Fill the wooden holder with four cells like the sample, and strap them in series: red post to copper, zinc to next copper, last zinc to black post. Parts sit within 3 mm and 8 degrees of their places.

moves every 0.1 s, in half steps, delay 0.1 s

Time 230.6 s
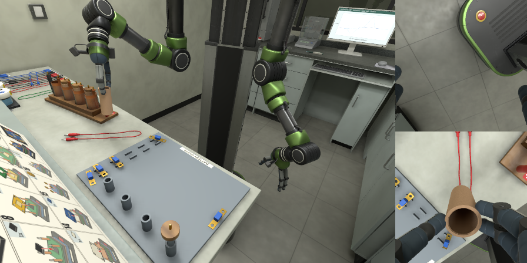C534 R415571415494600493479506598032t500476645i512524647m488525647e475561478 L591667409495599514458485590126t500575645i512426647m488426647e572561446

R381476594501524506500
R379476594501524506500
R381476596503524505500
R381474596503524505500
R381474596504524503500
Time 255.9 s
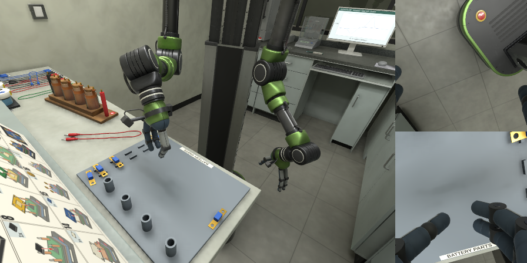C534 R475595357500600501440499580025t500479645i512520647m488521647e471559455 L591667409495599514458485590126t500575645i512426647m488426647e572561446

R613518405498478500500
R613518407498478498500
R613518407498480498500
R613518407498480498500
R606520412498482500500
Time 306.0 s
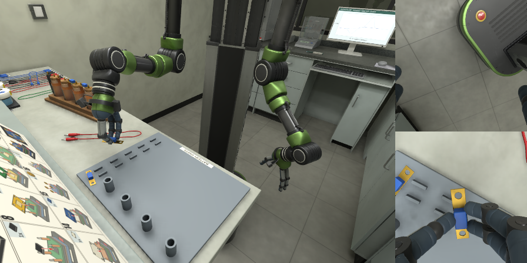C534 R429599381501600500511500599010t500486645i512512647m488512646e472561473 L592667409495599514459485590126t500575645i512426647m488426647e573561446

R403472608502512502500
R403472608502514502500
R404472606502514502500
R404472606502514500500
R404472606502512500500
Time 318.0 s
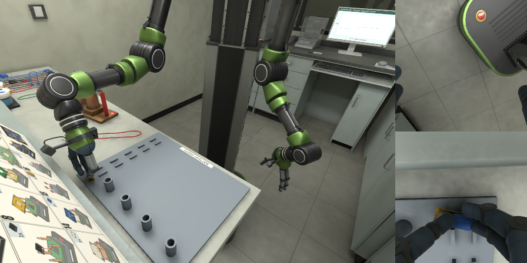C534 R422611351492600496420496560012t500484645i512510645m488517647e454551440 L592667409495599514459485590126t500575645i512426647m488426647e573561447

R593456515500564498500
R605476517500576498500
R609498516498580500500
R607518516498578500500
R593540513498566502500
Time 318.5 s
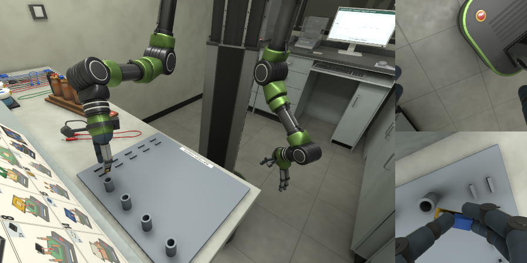C534 R441603354492600500456496590012t500484645i512509645m488517647e466557452 L592667409495599514459485590126t500575645i512426647m488426647e573561447

R569560511500550500500
R543566507500532500500
R521560506
R510542504
hold
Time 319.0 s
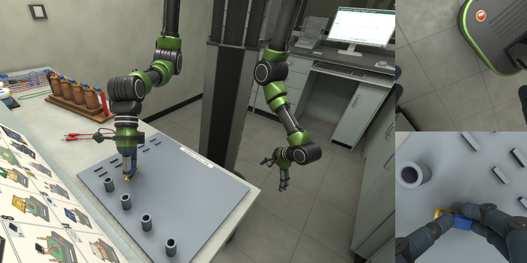C534 R452614355492600503483496599012t500484645i512509645m488517647e470559456 L592667409495599514459485590126t500575645i512426647m488426647e573561446

R501510504t500504499m500492498
hold
R500500502
hold
Rt500503499m500495498
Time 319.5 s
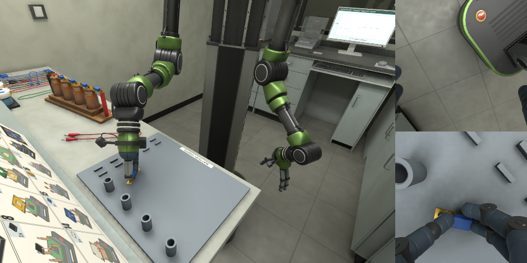C534 R452616355492600503484496599014t500483645i512510645m488518647e470559456 L592667409495599514459485590126t500575645i512426647m488426647e573561446

Rt500501500m500498500
Rt500499500i500501500m500501500
Rt500498500i500502500m500502500
Rt500496500i500504500m500503500
Rt500495500i500505500m500504500
Rt500494500i500508501m500505500
Rt500494501i500508502
Rt500495501m500502500
Rt500496501i500504501m500499500
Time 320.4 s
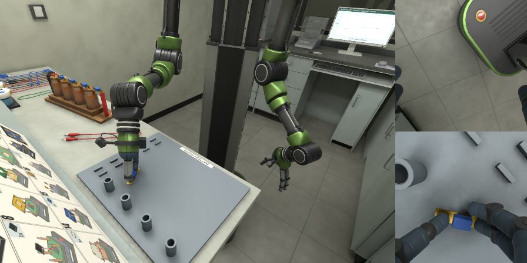C534 R452616355492600503484496599027t500477645i512518646m488523647e470559456 L592667409495599514459485590126t500575645i512426647m488426647e573561446

hold
Ri500502500
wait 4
R500486502
R500468502500498500500t500502500i500499500m500499499
R500448502500484500500t500503499i500498499m500497499
R502438502500466498500t500507498i500495499m500494498
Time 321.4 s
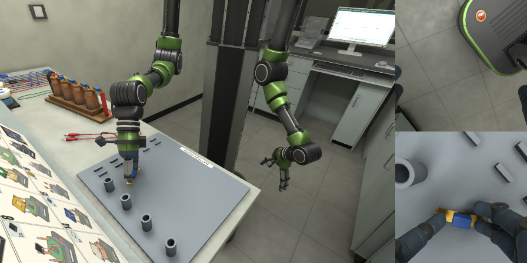C534 R452615355492600503483496599030t500474646i512522646m488521647e470559456 L592667409495599514459485590126t500575645i512426647m488426647e573561446

R502444502503440494500t500503500i500499500m500500501
R504458503505420493500t500501500i500499500m500499500
R504474501506404491500t500499501i500502501m500503501
R502482500504396490500
R504488501502394490500
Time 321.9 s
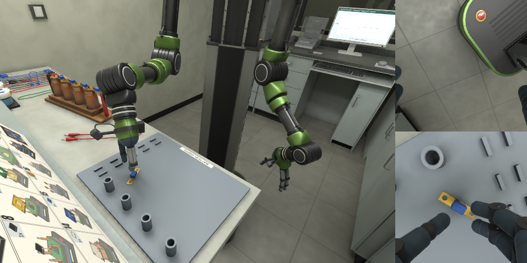C534 R453605356494600502447495585023t500479645i512519646m488519646e468558453 L592667409495599514459485590126t500575645i512426647m488426647e573561446

R504488501500394490500
R504496501499404492500
R502506500499418492500
R502520502501442494500
R502526502501464496500
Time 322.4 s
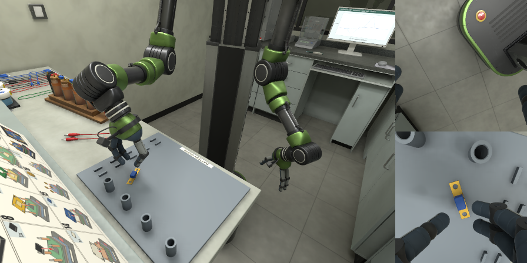C534 R453604356499600500405499532025t500478645i512520647m488520647e464554443 L592667409495599514459485590126t500575645i512426647m488426647e573561446

R502522502
hold
hold
R500500502
hold
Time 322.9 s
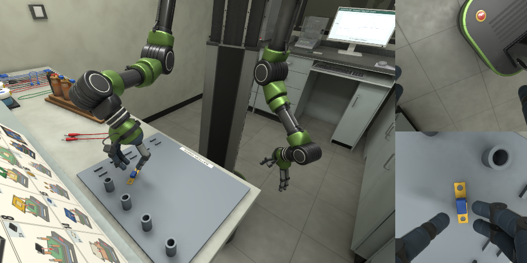C534 R454608356500600500401500516025t500478645i512520647m488520647e463553441 L592667409495599514459485590126t500575645i512426647m488426647e573561447

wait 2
R500510502
R500520502
R500534502
R502540502t500504500i500496500m500496500
R502538502t500505500i500495500m500495500
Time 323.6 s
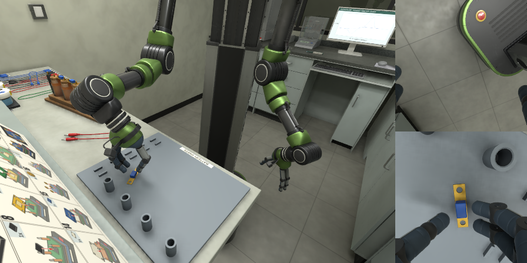C534 R453612356500600501401500517025t500478645i512520647m488520647e463553441 L592667409495599514459485590126t500575645i512426647m488426647e573561447

R502532502t500505500i500495500m500495500
Rt500505500i500495500m500495500
R500508502t500505500i500495500m500495500
R500502502t500505500i500495500m500495500
Rt500499500i500499500m500498500
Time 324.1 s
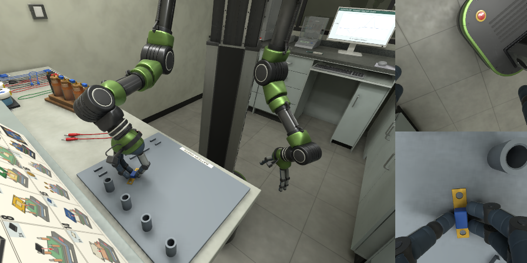C534 R454617356500600500401500517011t500485646i512514647m488513647e462553440 L592667409495599514459485590126t500575645i512426647m488426647e573561447

Rt500504498i500497498m500497498
Rt500507496i500494497m500495497
R500490502t500511496i500493497m500493497
R500472502
R492450511500504500500t500509497
R475432526500512500500i500493498
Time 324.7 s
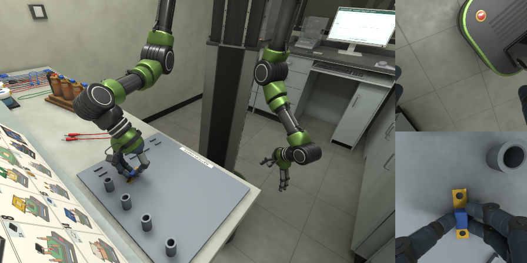C534 R453615356500600500401500517009t500487645i512513646m488513646e462553440 L592667409495599514459485590126t500575645i512426647m488426647e573561446

R451430551500522500500
R427440575500532500500
R409454595500538500500
R400466603500542500500
R395472606500544500500
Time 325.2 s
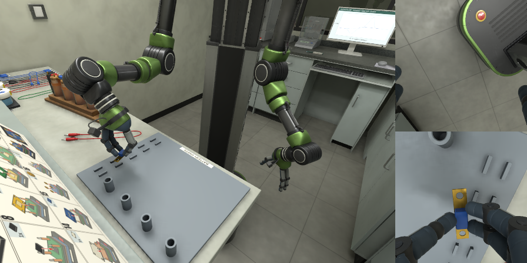C534 R442603367500600500406500534010t500487645i512513647m488513646e462556449 L592667409495599514459485590126t500575645i512426647m488426647e573561447

R395474606502544500500
R395474606502544500500
R395474606502544500500
R395474606502544502500
R395474606502544502500
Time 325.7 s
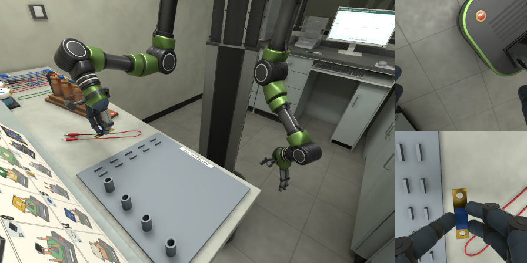C534 R421598388501600500420501560010t500487645i512513647m488513646e462559462 L592667409495599514459485590126t500575645i512426647m488426647e573561446

R395474606502544502500t500508497i500492497
R395474606502544500500
R395474606502544500500
R395474606502544500500
R393474606502544502500
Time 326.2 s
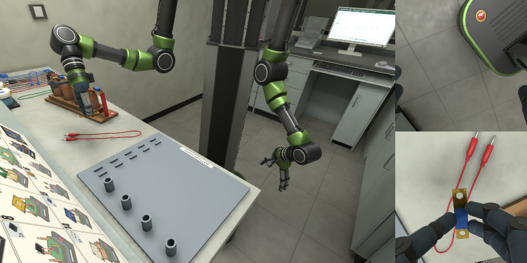C534 R398593411501600500445501583010t500487645i512513647m488513646e459560468 L592667409495599514459485590126t500575645i512426647m488426647e573561446

R395474606502544502500
R395474606502544502500
R395474606502544500500
R395474606502544500500
R395474606502544500500
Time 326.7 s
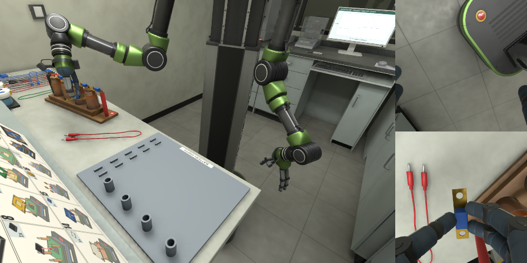C534 R379588430501600500469500595010t500487645i512513647m488513646e453559470 L592667409495599514459485590126t500575645i512426647m488426647e573561446

R397472609502546502500
R397472607502544502500
R397472607502544502500
R395472606502544502500
R395472606502544502500
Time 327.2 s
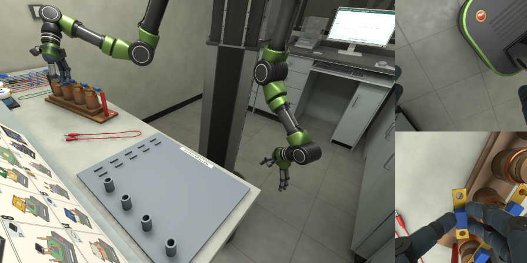C534 R356583453501600501502499600010t500487645i512513647m488513646e438554475 L592667409495599514459485590126t500575645i512426647m488426647e573561446

R395472606500544502500
R397472607500544502500
R397472607502544502500
R402478603502544502500
R411486595502540502500
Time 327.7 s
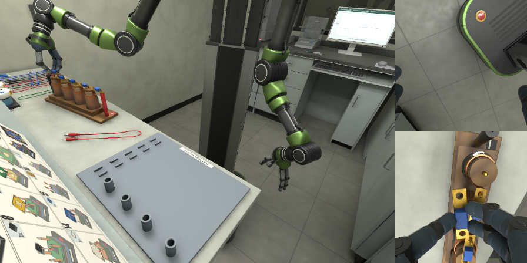C534 R335578474501600501532499595010t500487645i512513647m488513646e423546482 L592667409495599514459485590126t500575645i512426647m488426647e573561446

R431500576502532500500
R453514549502520500500
R475520526500512502500
R492516511
R499508504500502502500
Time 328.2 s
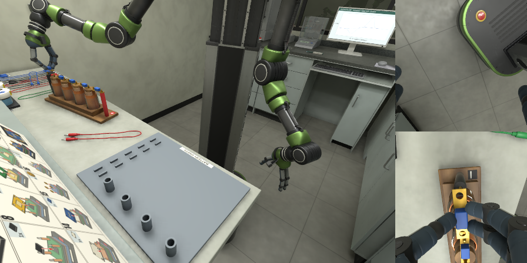C534 R325580484501600501546499589010t500487645i512513647m488513646e416541486 L592667409495599514459485590126t500575645i512426647m488426647e574561446

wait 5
R504496501
hold
hold
hold
R504504501504500501500
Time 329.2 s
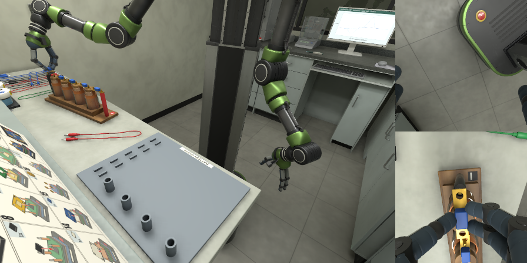C534 R325581484501600501546499589010t500487645i512513647m488513646e416541486 L592667409495599514459485590126t500575645i512426647m488426647e574561446

R504510499506498501500
R504516499
R502520498504500501500
R502522500
R502522500
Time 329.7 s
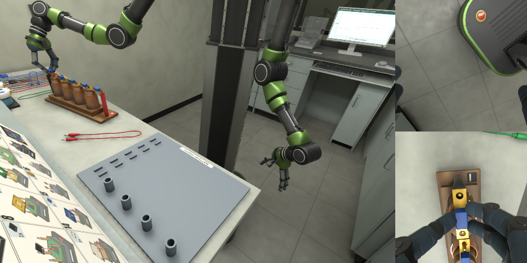C534 R325584484501600504546496589010t500487645i512513647m488513646e417542485 L592667409495599514459485590126t500575645i512426647m488426647e574561446

R504516503
Rt500507497i500491496
hold
R502498500
hold
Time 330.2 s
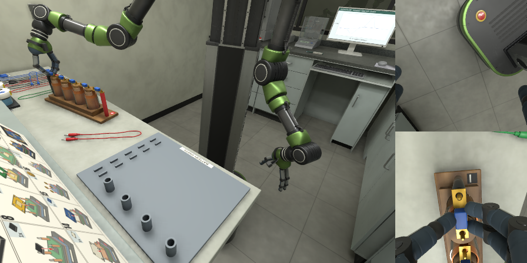C534 R325586484501600504546496589009t500486645i512513646m488513646e418542485 L592667409495599514459485590126t500575645i512426647m488426647e574561446

hold
R502498500t500504499i500496499m500497499
Rt500501500i500500501m500500501
Rt500498500i500502500m500502500
Rt500497500i500503500m500503500
Rt500496499i500503499m500504499
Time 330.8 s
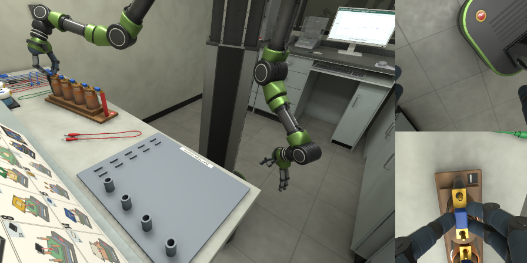C534 R325586484501600504546496589012t500485645i512514647m488514647e418542485 L592667409495599514459485590126t500575645i512426647m488426647e574561446

Rt500495500i500505500m500505500
Rm500505500
Ri500504500
R504490503
R504474503t500499500
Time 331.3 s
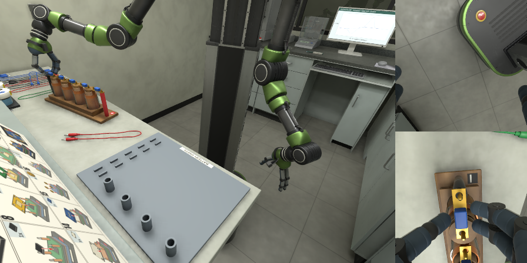C534 R325586484501600504546496589023t500480645i512520647m488520646e418542485 L592667409495599514459485590126t500575645i512426647m488426647e574561446

R504444503
R502410502
R505382507
R510366514498500502500
R515366523496500501500t500491500i500509500m500509500
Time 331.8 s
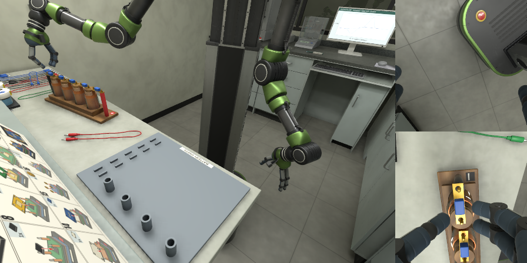C534 R325573484500600504546496589025t500479645i512520646m488520647e415540486 L592667409495599514459485590126t500575645i512426647m488426647e574561446

R517376529494500499500t500482500i500517500m500517500
R519402532494500499500t500479500i500521500m500521500
R517434529
R515464521
Rm500504500
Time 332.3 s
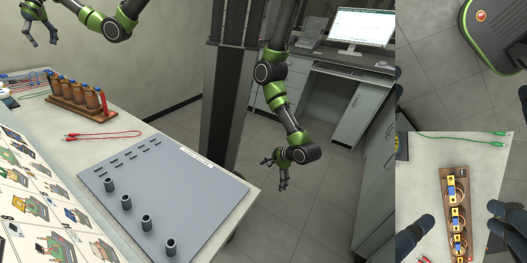C534 R328553489500600501546499589063t500459645i512539647m488539647e412536489 L592667409495599514459485590126t500575645i512426647m488426647e574561446

hold
hold
hold
hold
hold
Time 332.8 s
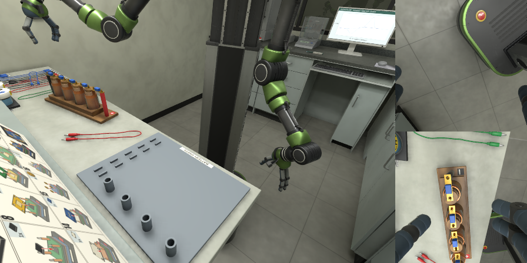C534 R329551490500600501546500589069t500457645i512542646m488543647e411536490 L592667409495599514459485590126t500575645i512426647m488426647e574561446

hold
hold
hold
hold
hold
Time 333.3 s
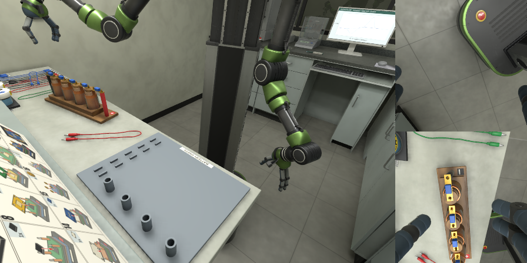C534 R329551490500600501546499589069t500457645i512542646m488543647e411536490 L592667409495599514459485590126t500575645i512426647m488426647e574561446

done
